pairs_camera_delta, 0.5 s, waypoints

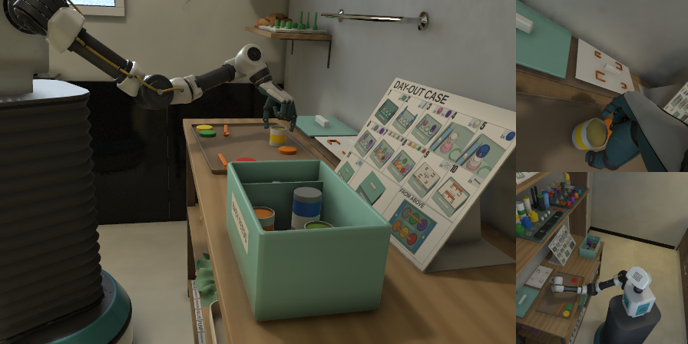R 66 -142 1404, -7 96 26, 96 14 -24, 42, tips 15 8 125, 15 86 126, 6 43 74, -10 41 66, -22 39 60. Base. Camera 1186, 4 -94 -34

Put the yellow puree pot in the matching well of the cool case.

position x=-1 y=+8 z=+4 rotation rx=+0.2 ry=+0.0 rz=-0.1 grip=-14 thumb thumb_x=+0 thumb_y=+11 thumb_z=+0 index index_x=+0 index_y=-11 index_z=+0 middle middle_x=+0 middle_y=+0 middle_z=+0 little little_x=+0 little_y=+0 little_z=+0 | base forward=+0 left=+0 turn_left=+0.0
